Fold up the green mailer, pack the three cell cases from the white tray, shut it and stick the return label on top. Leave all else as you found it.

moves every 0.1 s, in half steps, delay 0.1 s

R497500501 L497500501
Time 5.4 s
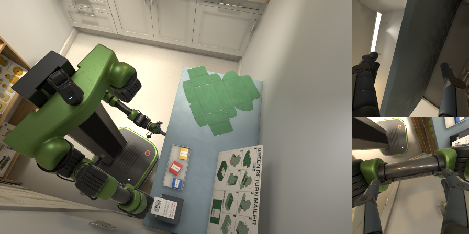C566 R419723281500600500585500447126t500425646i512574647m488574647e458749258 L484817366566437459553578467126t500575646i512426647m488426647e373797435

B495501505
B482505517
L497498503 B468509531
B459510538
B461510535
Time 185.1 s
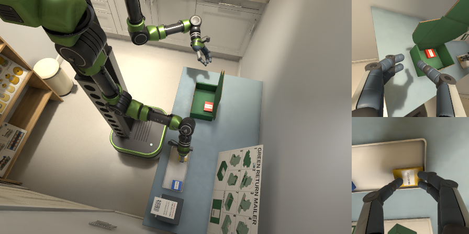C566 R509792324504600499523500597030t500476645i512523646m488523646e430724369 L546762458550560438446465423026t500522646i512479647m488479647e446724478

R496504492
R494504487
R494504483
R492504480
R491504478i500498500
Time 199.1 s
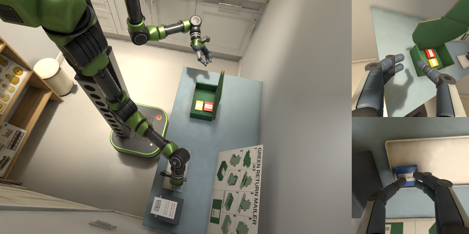C566 R500791286503600498520501598015t500483645i512515646m488516646e437723359 L546762458550560438446465423026t500522646i512479647m488479647e447724478

R498496518
R496486511t500495500i500509501m500504500
R496484505t500485500i500516500m500512500
R497484501t500478499i500519499m500519500
R497488501t500484499i500514499
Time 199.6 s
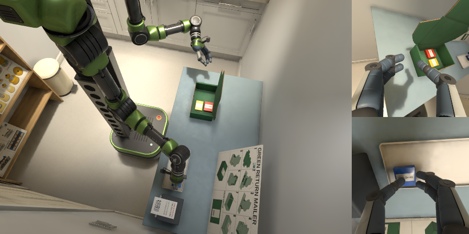C566 R500790289503600499520500598027t500478646i512523647m488520647e436723361 L546762457550560438446465423026t500522646i512479647m488479647e447724478

R497492501t500492500
R497494501
hold
R498496499
R498494499
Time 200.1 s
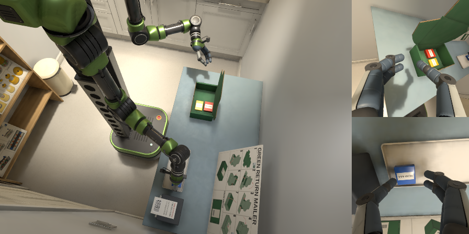C566 R500788289503600499520500598057t500462646i512537646m488536647e435723361 L546762458550560438446465423026t500522646i512479647m488479647e446724478

R498494499
R498494499
hold
R498494499
hold
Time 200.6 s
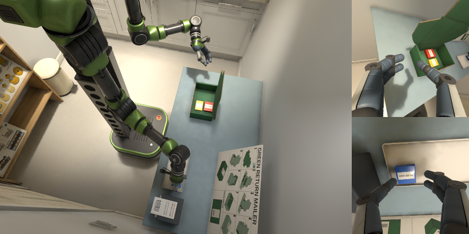C566 R500788289503600499520500598057t500462646i512537646m488536647e435723361 L546762457550560438446465423026t500522646i512479647m488479647e446724478

R498494499
hold
R497494501
R497496501
hold
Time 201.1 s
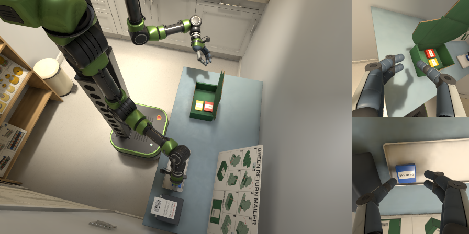C566 R500787289503600499520500598057t500462646i512537646m488536647e435723361 L546762457550560438446465423026t500522646i512479647m488479647e446724478

hold
R498514499
R497528497
R497536497
R497532497
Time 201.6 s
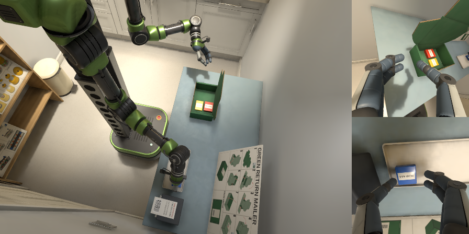C566 R500789288503600499520500598057t500462646i512537646m488536647e436723361 L546762458550560438446465423026t500522646i512479647m488479647e446724478

R498528499
R498524499
R497516501
hold
hold
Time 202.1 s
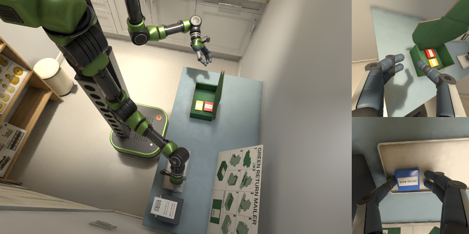C566 R500794288503600499520500598057t500462646i512537646m488536647e436723360 L546762457550560438446465423026t500522646i512479647m488479647e446724478

Rt500504500i500496501m500496500
Rt500505500i500495501m500495500
Ri500495500
Rt500506500i500495500m500495500
R498502499t500506500i500495500m500495500
Ri500495500m500495500
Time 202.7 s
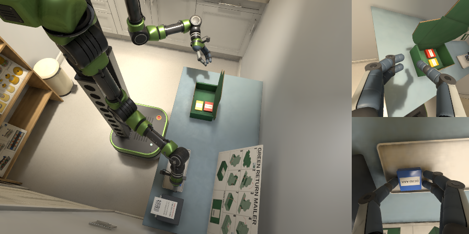C566 R500794288503600500520500598049t500467646i512534647m488531647e436723360 L546762458550560438446465423026t500522646i512479647m488479647e446724478

Rt500500499i500495500m500500499
Ri500495500
Rt500506498i500497499m500496499
Rt500512498i500494499m500492499
R498500499t500516496i500491498m500488498
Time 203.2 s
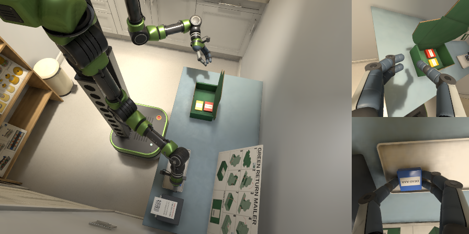C566 R500794288503600500520500598045t500469645i512531646m488530646e436723360 L546762458550560438446465423026t500522646i512479647m488479647e446724478

R497492501i500490498
R499482502t500513497
R499472504
R500462504499500497500
R500440513498500493500
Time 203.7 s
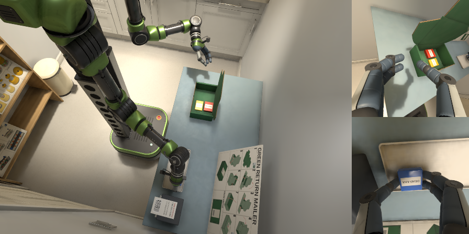C566 R500792288503600499520500598043t500471645i512531646m488530646e436723360 L546762457550560438446465423026t500522646i512479647m488479647e446724478

R501414520498500489500
R501394526497500484500
R500390528497500484500
R499416521499500487500
hold
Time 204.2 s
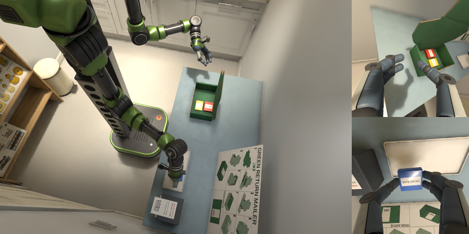C566 R501775292512599497520500598043t500471645i512531646m488530646e431724365 L546762457550560438446465423026t500522646i512479647m488479647e446724478

hold
R499494502
R499498502500500500500
hold
R501498509
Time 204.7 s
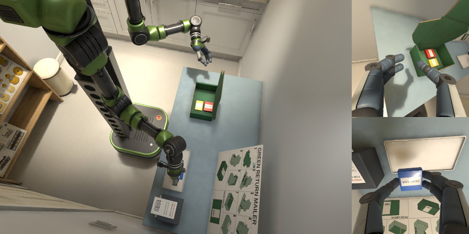C566 R501771293514599497520500598043t500471645i512531646m488530646e430724366 L546762457550560438446465423026t500522646i512479647m488479647e447724478

R515498542499498497500
R534498583499494497500
R547498615500492496500
R553498633500490496500
R554498637500492494500
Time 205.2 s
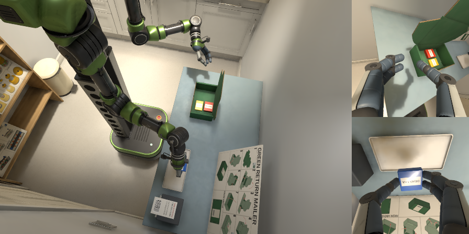C566 R506771305515599497517500599043t500471645i512531646m488530646e428724368 L546762457550560438446465423026t500522646i512479647m488479647e446724478

R556498638500490494500
R556498638500490494500
R556496638500490494500
R556498638502492494500
R556498638502492494500
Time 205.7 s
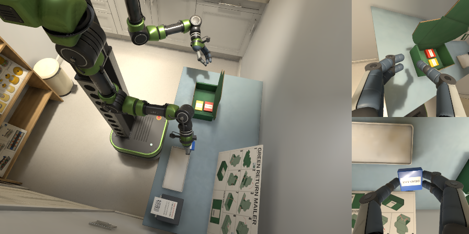C566 R518771332519598497511501599043t500471645i512531646m488530646e425724371 L546762458550560438446465423026t500522646i512479647m488479647e446724478

R558498638502490494500
R556498638502490494500
R556498638502490494500
R555496635502488494500
R543498620501478496500m500487497
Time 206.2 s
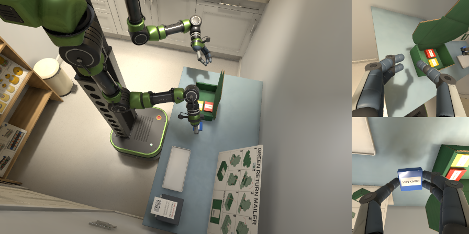C566 R529770359523597498505501600043t500471645i512531646m488530646e430724371 L546762458550560438446465423026t500522646i512479647m488479647e446724478

R530500603500468500500
R519500588499460502500
R513500580499454504500
R512500577499452504500
R512502577499452504500
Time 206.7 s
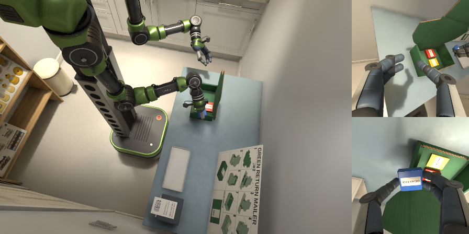C566 R535771379522598503482502598043t500471645i512531646m488530646e436723374 L546762458550560438446465423026t500522646i512479647m488479647e446724478

R512502577500452504500
R512502577500452504500
R512500577499452504500
R512500577499454504500
R512500577499454504500
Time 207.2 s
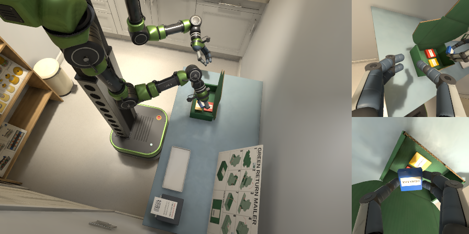C566 R538771395517598508451501587043t500471645i512531646m488530646e438723376 L546762458550560438446465423026t500522646i512479647m488479647e446724478

R512500577499454504500
R512500577499452504500
R513506575498454506500
R521526572495466507500
R526550563490482509500
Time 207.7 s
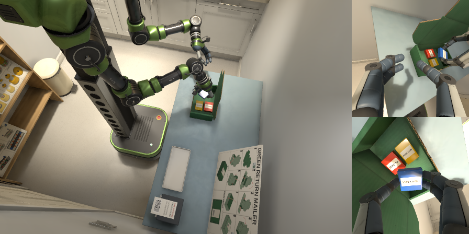C566 R541772410510599511426501567043t500471645i512531646m488530646e442722380 L546762458550560438446465423026t500522646i512479647m488479647e446724478

R525568543488492510500
R517574523488498510500
R510576508488500510500
R506574502488500510500
R503566499
